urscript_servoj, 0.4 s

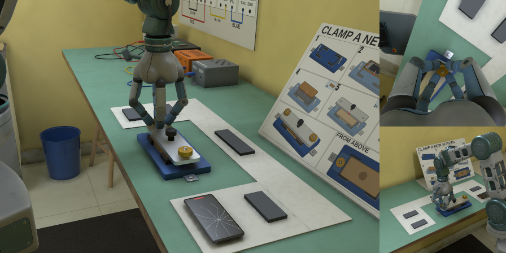R joints -47 63 19 109 1 53 23, 507 20 54, 0 0 -100, 78 -63 0, 23, tips 0 -21 156, 21 0 157, 0 21 157, -21 0 157. Torso joints 556. Base. Camera -73 -592 387, 69 61 -39, 67 -74 2
servoj([-0.8233, 1.1003, 0.3324, 1.9059, 0.0145, 0.9207, 0.3949])
rq_move(218)
set_thumb([0.000, -0.021, 0.156])
set_index([0.021, 0.000, 0.157])
set_middle([0.000, 0.021, 0.157])
set_ring([-0.021, 0.000, 0.157])
set_torso([0.556])
set_base([0.000, 0.000, 0.0000])

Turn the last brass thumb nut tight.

servoj([-0.8615, 1.1478, 0.3461, 1.8854, 0.0150, 0.9240, 1.3739])
rq_move(242)
set_thumb([0.000, -0.013, 0.152])
set_index([0.008, 0.000, 0.151])
set_middle([0.000, 0.007, 0.150])
set_ring([-0.007, 0.000, 0.150])
set_base([0.000, 0.000, 0.0001])
